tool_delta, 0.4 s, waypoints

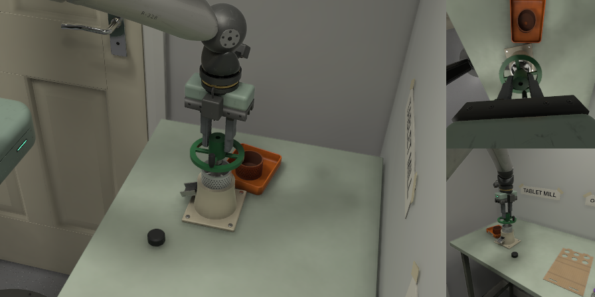R 13 642 843, 0 100 0, 94 0 -34, 31. Camera 806, 2 62 79, 100 -4 0

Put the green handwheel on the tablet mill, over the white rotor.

R500500511500500500469
